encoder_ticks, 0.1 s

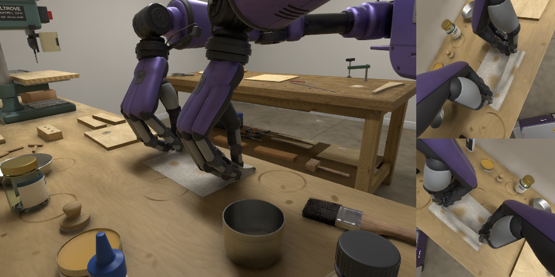R joints 93 -3 -84 37 96 -80 -12, 883 41 939, -35 -22 -91, 52 76 -38, 0, tips 26 69 218, 38 90 221, 7 88 219, -22 88 213, -48 91 191. L joints 113 32 -113 98 92 -73 79, 736 191 937, -42 -11 -90, -87 -22 44, 0, tips 26 -68 218, 37 -90 220, 7 -86 219, -22 -88 213, -49 -92 191. Torso joints 420. Camera 777 794 1216, 2 -94 -34, -100 0 -4
3109,2015,1089,2472,3138,1134,1916,0,26,69,218,38,90,221,7,88,219,-22,88,213,-48,91,191,3328,2416,767,3168,3098,1219,2946,0,26,-68,218,37,-90,220,7,-86,219,-22,-88,213,-49,-92,191,420

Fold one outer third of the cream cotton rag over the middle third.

3108,2026,1085,2498,3128,1148,1930,0,27,82,214,36,81,218,7,86,218,-22,88,213,-48,91,191,3331,2415,764,3175,3088,1220,2961,0,27,-83,214,36,-81,217,7,-84,217,-22,-88,213,-49,-92,191,420
